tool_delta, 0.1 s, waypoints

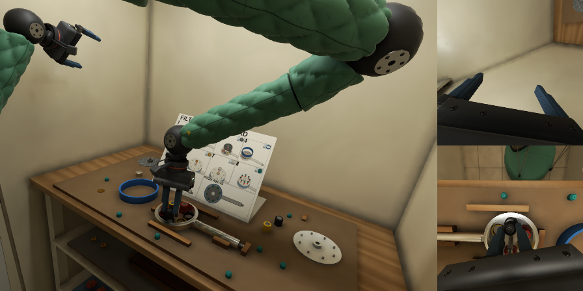R -93 421 616, -4 99 -15, -96 0 27, 25. L -465 14 898, 28 22 93, -58 82 -2, 110. Base. Camera 486, 4 32 95, 99 -12 0

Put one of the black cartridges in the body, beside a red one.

R500502503500500500495 L500500500 B500500501
